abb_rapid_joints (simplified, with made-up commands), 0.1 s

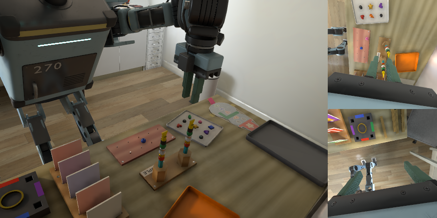R joints 37 117 22 124 128 -95 40, 341 -363 273, 0 0 -100, 0 -100 0, 110. L joints 142 19 -94 64 -75 100 -49, 615 130 229, 0 0 -100, 100 -10 0, 22. Torso joints 320. Base. Camera 921 -275 507, -58 60 -55, 67 74 9
T_ROB_R: MoveAbsJ [37.3,117.5,22.4,124.1,127.8,-94.6,40.2], v10, fine, tool0;
T_ROB_R: g_MoveTo 110.0;
T_ROB_L: MoveAbsJ [141.7,18.7,-93.5,64.4,-74.8,99.8,-49.1], v10, fine, tool0;
T_ROB_L: g_MoveTo 22.1;
Set_torso [319.9];
Set_base [0.0,0.0,0.0];

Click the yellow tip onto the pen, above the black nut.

T_ROB_R: MoveAbsJ [37.2,117.5,22.5,124.0,127.8,-94.6,40.1], v10, fine, tool0;
T_ROB_L: MoveAbsJ [143.4,21.4,-93.4,70.1,-73.1,100.3,-46.0], v300, fine, tool0;
